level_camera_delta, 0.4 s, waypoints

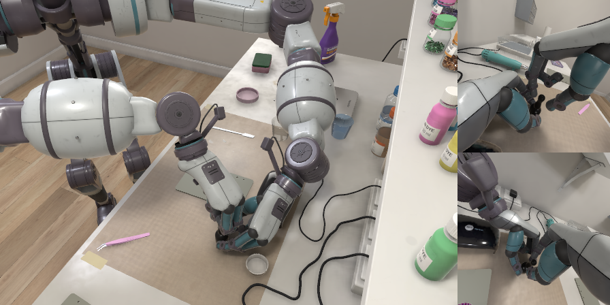R -18 624 438, -3 100 -3, 60 0 -80, 12, tips 21 35 153, 23 81 155, 9 54 93. L -12 678 433, -76 65 2, 2 0 100, 12, tips 21 -35 153, 24 -78 155, 9 -56 79. Camera 700, 0 69 72, 100 0 0

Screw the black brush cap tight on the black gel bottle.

R501501500502425499499i500500500m500500500 L500500500500500500488t504472491i505528489m500500500
